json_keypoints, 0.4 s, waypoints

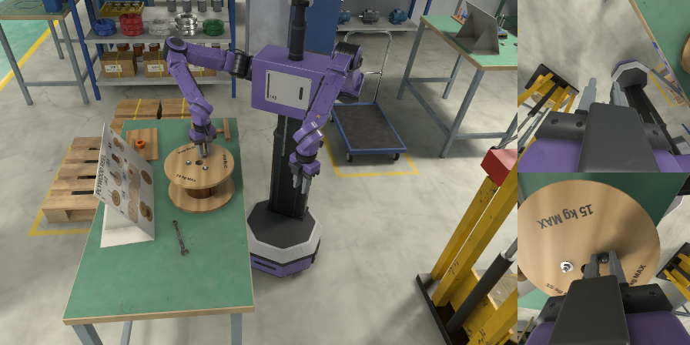R 456 -230 1026, 0 0 -100, -83 56 0, 21. L 573 213 1114, 0 0 -100, -44 -90 0, 28. Base. Camera 1500 407 1981, -71 -27 -66, -38 92 3
{"right": {"points": [455.8, -229.7, 1145.9, 472.8, -241.4, 1025.9, 438.6, -218.5, 1025.9]}, "left": {"points": [572.3, 212.2, 1233.9, 561.9, 190.9, 1113.8, 583.1, 234.3, 1114.0]}, "base": [0.0, 0.0, 0.000]}

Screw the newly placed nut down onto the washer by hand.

{"right": {"points": [455.9, -229.7, 1145.7, 464.1, -235.5, 1025.7, 447.4, -224.3, 1025.7]}, "left": {"points": [572.3, 212.4, 1233.9, 561.9, 191.1, 1113.8, 583.1, 234.5, 1114.0]}}
